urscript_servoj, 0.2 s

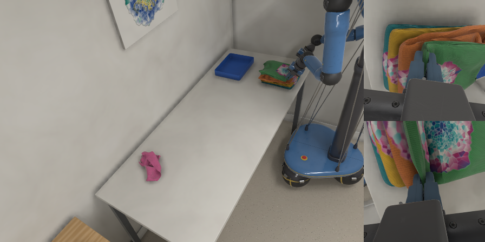R joints -10 -35 112 12 -47 -89, 308 -142 890, 47 23 -85, 87 0 49, 6. L joints -56 -21 105 -22 -62 150, 308 7 889, 48 -13 -87, 87 0 49, 7. Torso joints 841. Base. Camera -90 1655 2086, 49 -55 -68, -83 -53 -16
servoj([-0.1735, -0.6088, 1.9533, 0.2059, -0.8172, -1.5577]) # right
rq_move(238) # right
servoj([-0.9779, -0.3669, 1.8293, -0.3793, -1.0831, 2.6259]) # left
rq_move(235) # left
set_torso([0.841])
set_base([0.000, 0.000, 0.0000])

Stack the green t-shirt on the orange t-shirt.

servoj([-0.1728, -0.6089, 1.9540, 0.2050, -0.8177, -1.5594]) # right
rq_move(178) # right
servoj([-0.9787, -0.3674, 1.8296, -0.3804, -1.0827, 2.6293]) # left
rq_move(178) # left
set_base([0.000, 0.000, -0.0001])
